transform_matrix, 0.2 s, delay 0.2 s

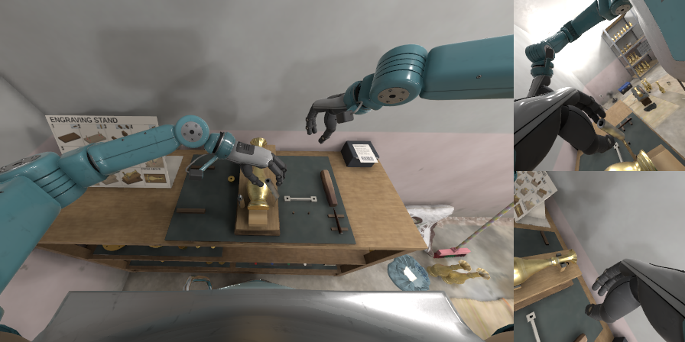R 494 -173 322, 1 0 -100, 91 41 1, 27, tips 15 26 125, 24 68 126, 6 68 125. L 370 -33 266, -9 -39 -92, 6 92 -40, 35, tips 15 -22 124, 24 -71 125, 6 -71 125. Base. Head 0 52. Camera 111 0 644, 61 0 -79, 0 -100 0
right matrix: -0.410 0.912 0.006 0.494 0.912 0.410 0.003 -0.173 0.000 0.007 -1.000 0.322; gripper: 0.027; thumb: 0.015 0.026 0.125; index: 0.024 0.068 0.126; middle: 0.006 0.068 0.125
left matrix: -0.994 0.057 -0.094 0.370 0.089 0.916 -0.391 -0.033 0.063 -0.397 -0.916 0.266; gripper: 0.035; thumb: 0.015 -0.022 0.124; index: 0.024 -0.071 0.125; middle: 0.006 -0.071 0.125
base: 0.000 0.000 0.000
head: -0.001 0.909

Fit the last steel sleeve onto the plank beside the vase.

right matrix: -0.410 0.912 0.006 0.495 0.912 0.410 0.003 -0.173 0.000 0.006 -1.000 0.322; index: 0.024 0.069 0.126
left matrix: -0.997 0.053 -0.049 0.367 0.068 0.924 -0.377 -0.032 0.025 -0.379 -0.925 0.267; gripper: 0.034
